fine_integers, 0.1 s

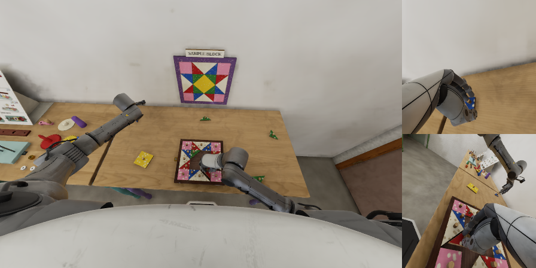R 350 -23 862, 0 -1 -100, 32 95 -1, 4, tips 17 40 134, 25 59 136, 7 61 135, -11 46 62. L 707 452 870, 0 -1 -100, -84 -54 1, 27, tips 15 -29 134, 26 -72 136, 7 -72 135, -11 -44 71. Base. Head 2 57. Camera 125 4 1558, 54 2 -84, 4 -100 0
34984,-2272,86245,5133,30942,-184,407,1681,4006,13424,2546,5946,13569,696,6119,13526,-1115,4568,6198,70713,45153,87033,27476,-15002,47,2712,1501,-2902,13420,2609,-7228,13569,662,-7241,13539,-1061,-4361,7140,0,0,0,362,9961

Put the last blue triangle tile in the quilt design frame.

34996,-2002,84867,4731,31042,-71,0,1690,4658,13218,2458,5579,13449,670,5820,13415,-1113,4571,6191,72263,48332,86860,28571,-13085,-10,2747,1534,-2904,13423,2608,-7198,13569,659,-7237,13534,-1061,-4374,7107,3,-3,-2,342,9955
